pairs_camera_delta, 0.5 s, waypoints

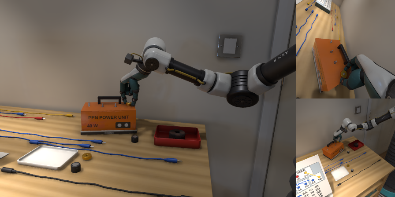R -70 12 847, -2 97 23, -74 -17 65, 12, tips 14 29 125, 16 70 126, 6 43 74, -10 40 66, -21 39 59. Base. Camera 1138, 3 -97 -23

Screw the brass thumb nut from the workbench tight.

position x=-1 y=+1 z=+0 rotation rx=-0.4 ry=+25.6 rz=+6.1 grip=-12 thumb thumb_x=+3 thumb_y=+20 thumb_z=-7 index index_x=+2 index_y=-19 index_z=-6 middle middle_x=+0 middle_y=+0 middle_z=-5 ring ring_x=+0 ring_y=+0 ring_z=-5 little little_x=+1 little_y=+1 little_z=-5 | base forward=+0 left=+0 turn_left=+0.0
